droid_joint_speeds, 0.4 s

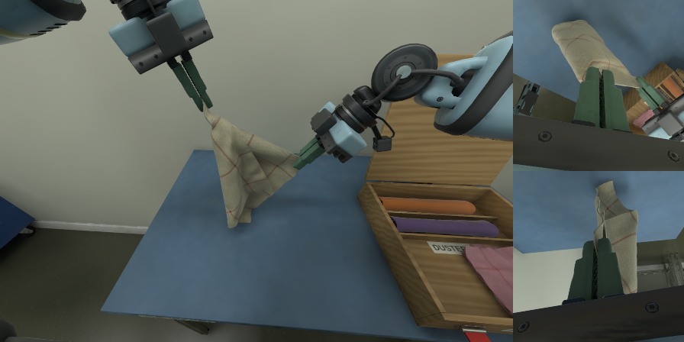R joints 140 38 -99 100 -55 61 139, 507 -60 212, 0 57 -82, -99 -10 -8, 2. L joints 144 35 -78 92 114 -96 -83, 499 126 340, 12 -30 -95, 52 -80 32, 2. Torso joints 380. Base. Head 5 42. Camera 207 7 449, 74 6 -67, 9 -100 0

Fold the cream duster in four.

[0.24, 0.02, -0.05, 0.12, -0.04, 0.25, 0.19, 1.00, 0.05, 0.03, -0.08, 0.19, 0.03, -0.02, 0.80, 1.00, 0.000, 0.000, 0.000, 0.000, 0.00, 0.00]
